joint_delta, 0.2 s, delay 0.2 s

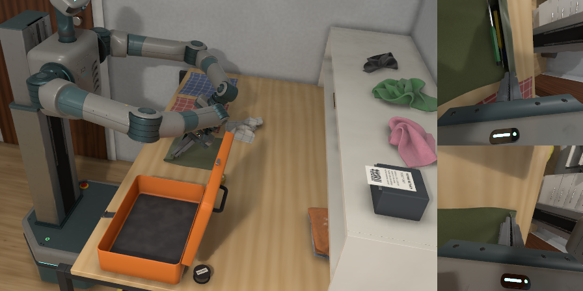R joints 92 22 -106 82 -54 95 -32, 519 -101 38, -61 0 -79, -79 1 61, 3. L joints 84 22 -91 81 118 -104 -28, 522 94 38, -62 0 -79, -79 0 62, 2. Torso joints 587. Base. Camera 875 -1472 1068, -11 81 -57, 98 18 6

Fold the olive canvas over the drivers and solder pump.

R491490498470508517485502 L505488480469516497478501 T503 B500500500
